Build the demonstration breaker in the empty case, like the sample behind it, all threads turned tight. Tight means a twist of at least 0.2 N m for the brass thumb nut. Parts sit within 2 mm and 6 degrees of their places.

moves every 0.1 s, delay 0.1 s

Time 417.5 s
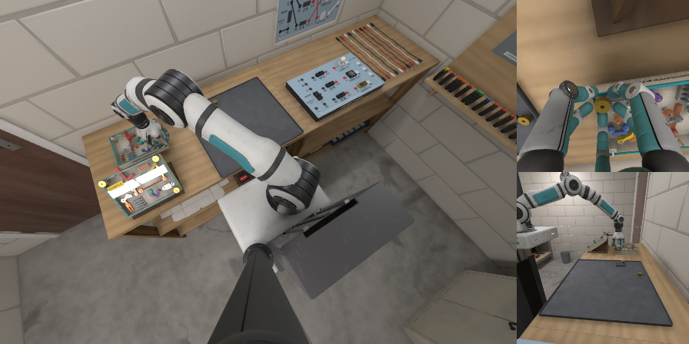C569 R375693366500600500407500538034t500475646i524492646m515520647r485520647l477492647e453579324

R501499500500447500500
R501499499500447500500
R501499499500448500500
R501498499501448500500
R502498500501448500500
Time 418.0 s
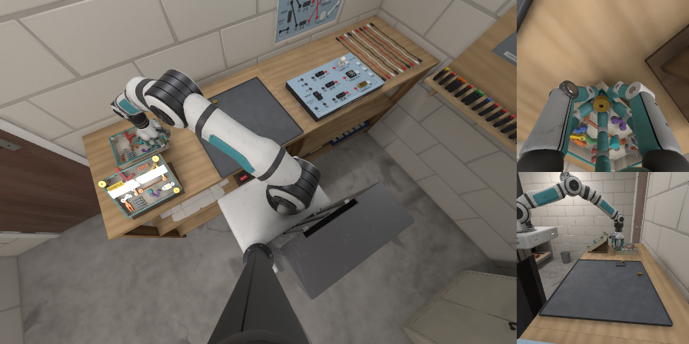C569 R375693365500600500418500443034t500475646i524492646m515520647r485520647l477492647e453579324

R502499500500448500500
R502499500500448500500
R501499500500448500500
R501498499500448500500
R501499499500448500500
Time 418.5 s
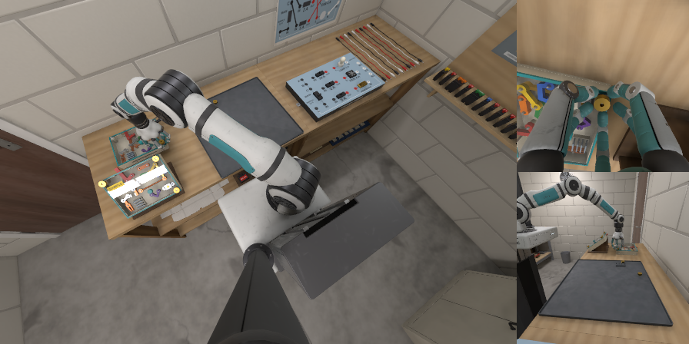C569 R375693366500600500502500400034t500475646i524492646m515520647r485520647l477492647e453579324

R501499500500448500500t500503500i498501500m498498500r502497500l503501500
R502499500500448500500t500505500i496501500m497496500r504495500l505502500
R502498500500455500500m497496500
R502498500500474501500t500505500i496501500m497496500r504495499l505502500
Rt500505500i496501500m497496500r504495499l505502500
